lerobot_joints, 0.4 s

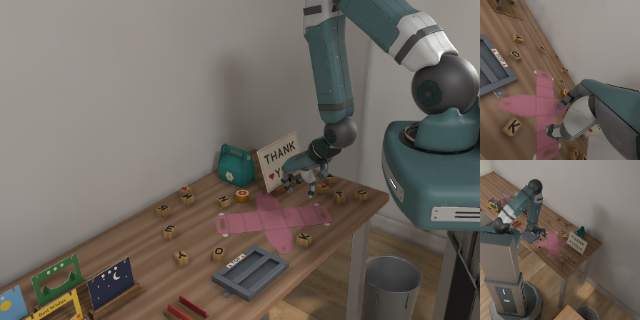R joints 44 49 146 -53 -20, 311 -236 147, -10 -18 -98, 88 -47 0, 24, tips 15 19 124, 15 74 125, 6 44 74. Torso joints 829. Base. Camera 347 900 811, 9 -89 -45, -100 -9 -3
{"j1.pos": 43.7, "j2.pos": 49.2, "j3.pos": 145.6, "j4.pos": -53.4, "j5.pos": -19.5, "grip.pos": 25, "thumb_x.pos": 15.3, "thumb_y.pos": 19.3, "thumb_z.pos": 124.3, "index_x.pos": 14.9, "index_y.pos": 73.9, "index_z.pos": 125.3, "middle_x.pos": 6.1, "middle_y.pos": 43.6, "middle_z.pos": 74.2, "t1.pos": 828.9, "forward.pos": 0.0, "left.pos": 0.0, "turn_left.pos": 0.0}

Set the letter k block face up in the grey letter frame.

{"j1.pos": 42.5, "j2.pos": 67.4, "j3.pos": 139.6, "j4.pos": -66.1, "j5.pos": -22.3, "grip.pos": 26, "thumb_x.pos": 15.2, "thumb_y.pos": 19.2, "thumb_z.pos": 124.0, "index_x.pos": 15.2, "index_y.pos": 73.4, "index_z.pos": 125.3, "middle_x.pos": 6.1, "middle_y.pos": 43.2, "middle_z.pos": 74.3, "t1.pos": 829.1, "forward.pos": 0.0, "left.pos": 0.0, "turn_left.pos": 0.0}
